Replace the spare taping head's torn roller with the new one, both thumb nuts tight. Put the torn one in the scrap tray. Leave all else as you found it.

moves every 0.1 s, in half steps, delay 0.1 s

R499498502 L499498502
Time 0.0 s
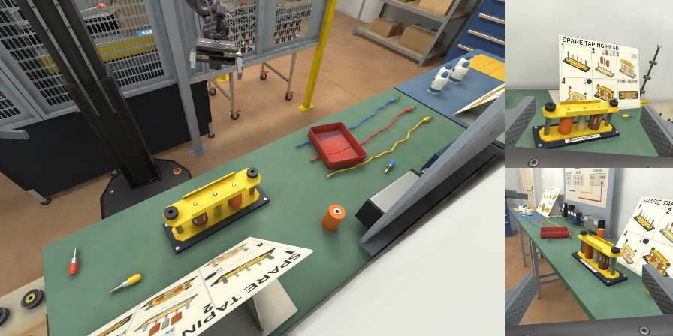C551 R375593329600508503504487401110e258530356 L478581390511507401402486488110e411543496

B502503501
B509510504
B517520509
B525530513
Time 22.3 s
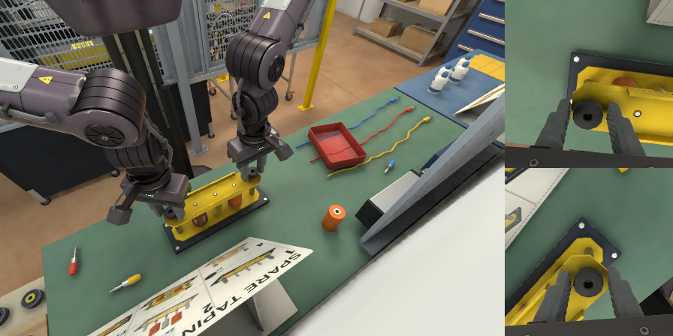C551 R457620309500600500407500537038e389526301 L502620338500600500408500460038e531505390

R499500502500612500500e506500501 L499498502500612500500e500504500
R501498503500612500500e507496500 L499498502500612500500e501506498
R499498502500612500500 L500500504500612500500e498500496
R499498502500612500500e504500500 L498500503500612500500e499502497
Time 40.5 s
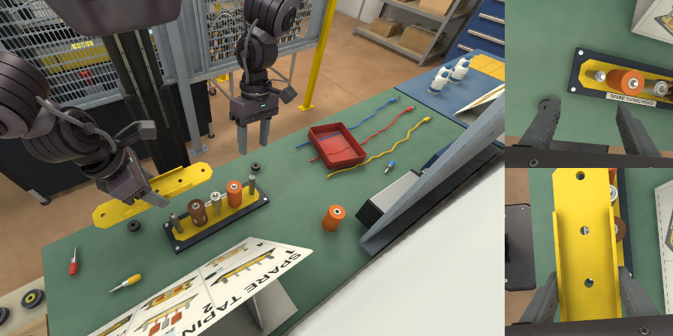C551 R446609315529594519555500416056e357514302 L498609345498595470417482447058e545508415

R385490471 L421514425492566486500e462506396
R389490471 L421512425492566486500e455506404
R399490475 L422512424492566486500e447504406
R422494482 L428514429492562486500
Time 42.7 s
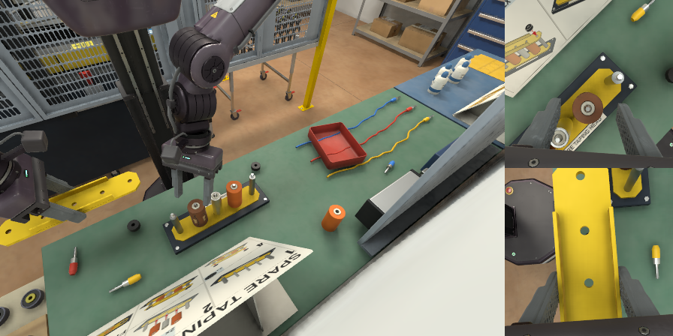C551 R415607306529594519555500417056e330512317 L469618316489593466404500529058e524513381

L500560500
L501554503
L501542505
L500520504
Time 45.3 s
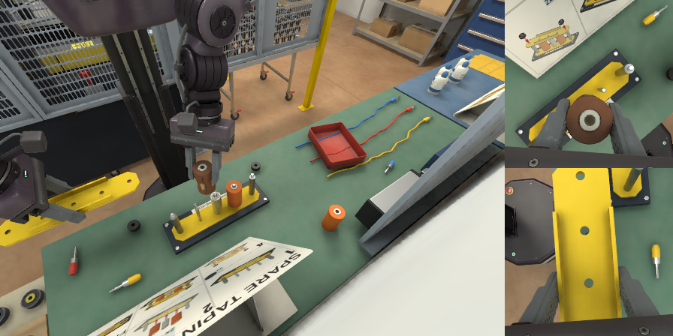C551 R415607306529594519555500417056e330512317 L482600324495594467401499512039e534500394

L607492578507458500500e546490583
L606494577505458499500e539496583
L606498577505458499500e534500588
L606498577505458499500e527502588
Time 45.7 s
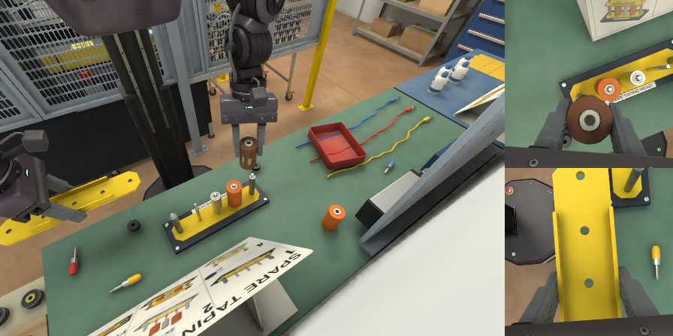C551 R415607306529594519555500417056e330512317 L503599338503596471401499484039e541499408

L606504579504458498500e522508592
L606508577501458498500
L606514577499458497500e510532592
L606518577500458496500
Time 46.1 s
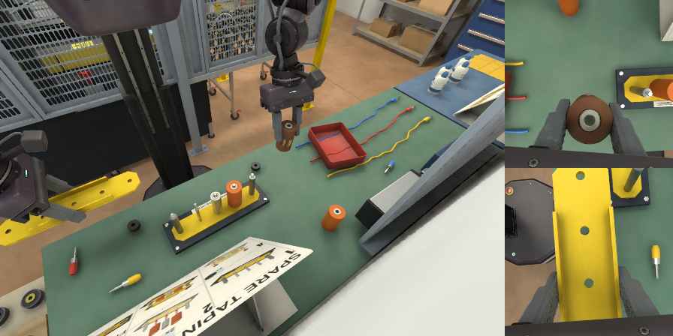C551 R415607306529594519555500417056e330512317 L529601357514596476414500450039e547503435

L606522577500460496500
L602526575498460496500e493534579
L602528575496460495500
L601528574496460495500
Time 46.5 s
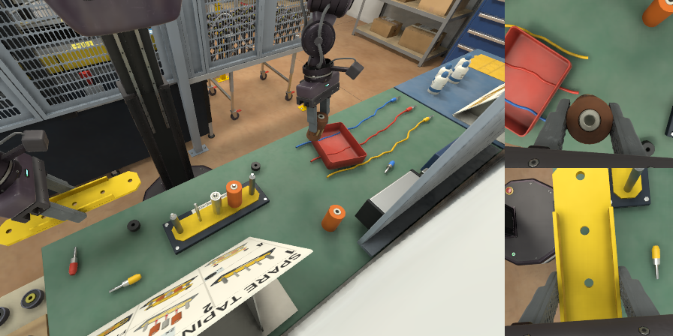C551 R415607307529594519555500417056e330512317 L553607373524595480433501426039e546510454

L598528570494462494500
L590526565494464494500
L568518550496472495500
L543510533498482496500
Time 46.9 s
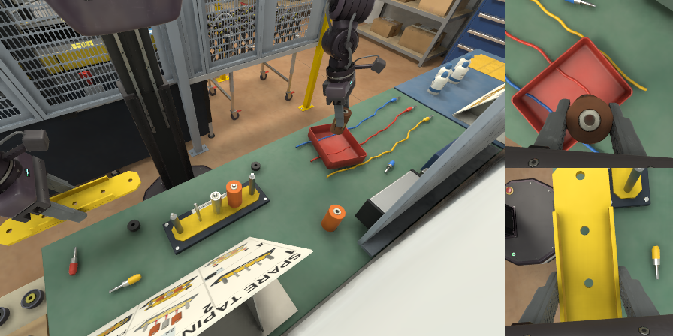C551 R415607307529594519555500417056e330512316 L572613386531594484455500411039e543513463

L520502517
L503498507499498497500
hold
hold
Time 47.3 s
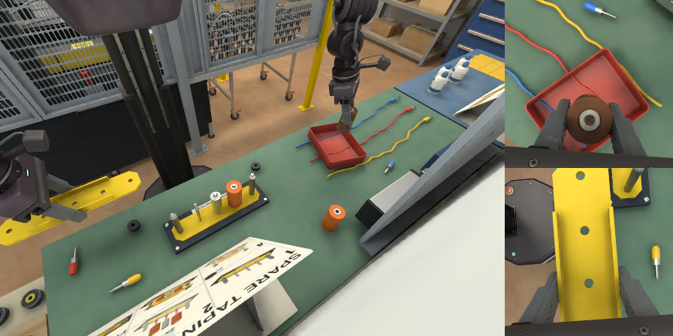C551 R415607307529594519555500417056e331512316 L575614388533593485458500409039e542513465

hold
hold
L497498501
L496498500
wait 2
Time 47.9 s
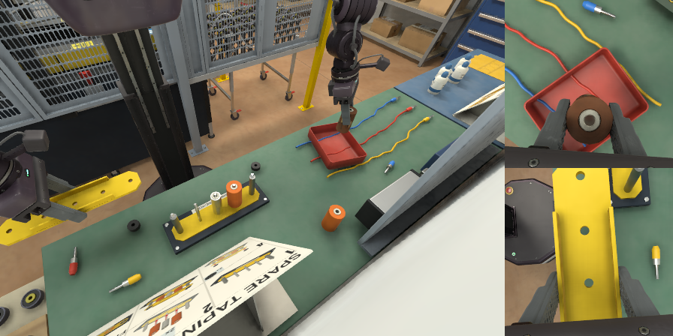C551 R415607307529594519555500417056e330512316 L574614388533593485458500409039e542513464

hold
L497514501
L497534501
L499554502
L499568502
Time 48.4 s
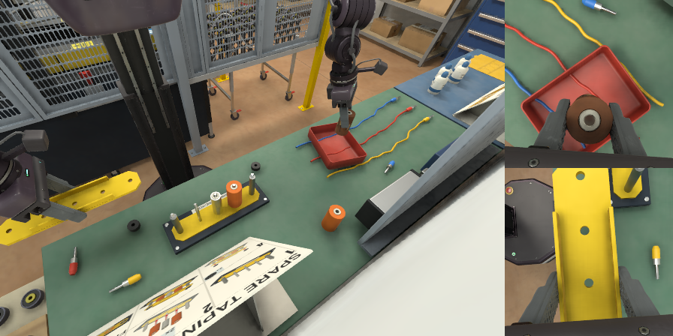C551 R415607307529594519555500417056e330512316 L574619388533593485458500409039e544514461

L498564503
L496552502
L496536502e504518481
L497522501e503514488
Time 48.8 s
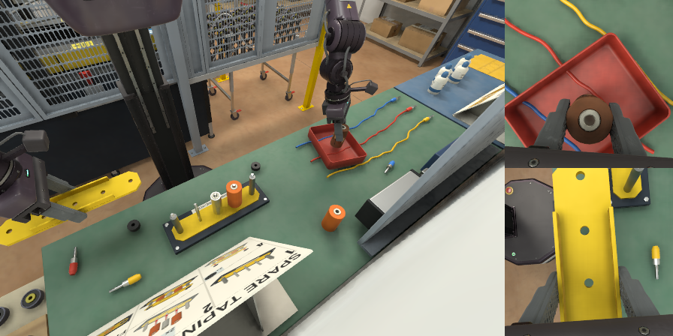C551 R415607306529594519555500417056e330512316 L574632388533593485458500409039e545517456

L499510502e501512491
L499502502e501504494
hold
hold
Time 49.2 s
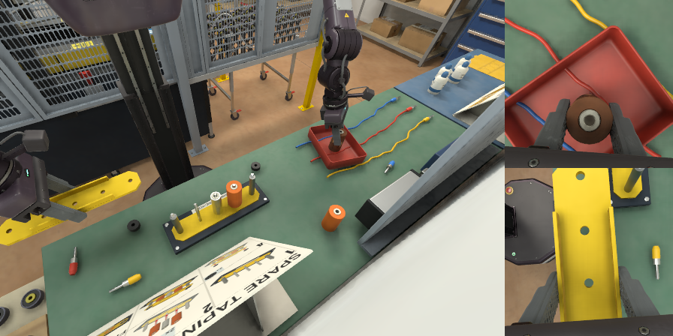C551 R415607307529594519555500417056e330512316 L574635388533593485458500409039e545519455

L497498501500500500523
hold
hold
hold
L499498502
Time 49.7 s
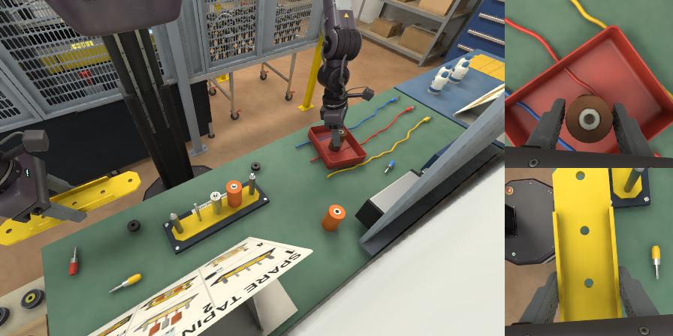C551 R415607307529594519555500417056e330512316 L574635388533593485458500409056e545519455

hold
L499496502
L499480502
L499458502
L499430502
